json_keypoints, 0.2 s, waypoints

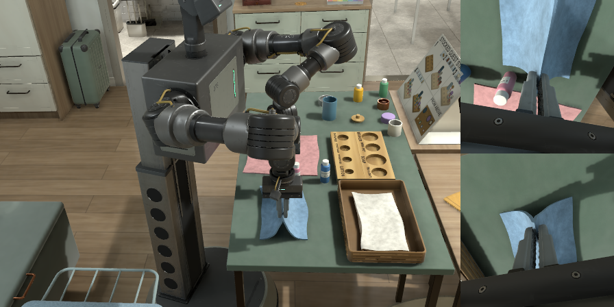R 374 -191 95, 0 0 -100, -96 -30 -1, 6. L 311 16 95, 0 0 -100, -96 -29 0, 5. Base. Camera 704 -1278 1081, -34 76 -56, 93 37 -6
{"right": {"points": [373.6, -191.6, 214.9, 386.7, -187.4, 95.0, 361.7, -195.1, 94.8]}, "left": {"points": [310.9, 16.3, 214.6, 299.1, 12.4, 94.7, 322.6, 19.6, 94.6]}, "base": [0.0, 0.0, 0.000]}

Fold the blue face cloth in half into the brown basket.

{"right": {"points": [375.9, -195.1, 245.7, 390.3, -190.8, 125.9, 364.2, -198.8, 125.6]}, "left": {"points": [313.5, 12.3, 245.5, 303.3, 9.2, 125.5, 324.5, 15.7, 125.6]}}
